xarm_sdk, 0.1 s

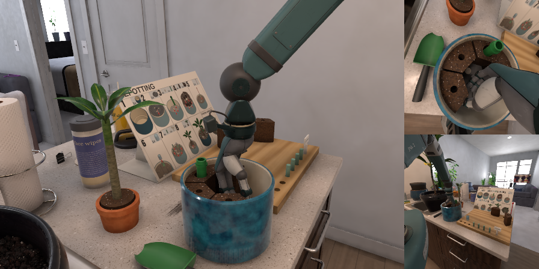R 320 450 1017, -60 1 -80, 80 -1 -60, 26, tips 15 26 124, 24 67 125, 7 67 126. Base. Camera -84 759 1358, 82 -45 -36, -49 -87 -3
arm.set_servo_cartesian([319.9, 450.2, 1016.6, -143.1, -0.1, 89.1])
arm.set_gripper_position(229)
arm.move_thumb(14.7, 26.5, 124.4)
arm.move_index(23.7, 67.4, 125.4)
arm.move_middle(6.8, 67.2, 125.6)
base.move(0.0, 0.0, 0.0)

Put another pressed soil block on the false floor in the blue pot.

arm.set_servo_cartesian([319.6, 452.1, 1017.3, -143.1, -0.1, 86.8])
arm.set_gripper_position(232)
arm.move_thumb(15.2, 26.7, 124.4)
arm.move_index(24.0, 67.7, 125.4)
arm.move_middle(6.8, 67.4, 125.7)
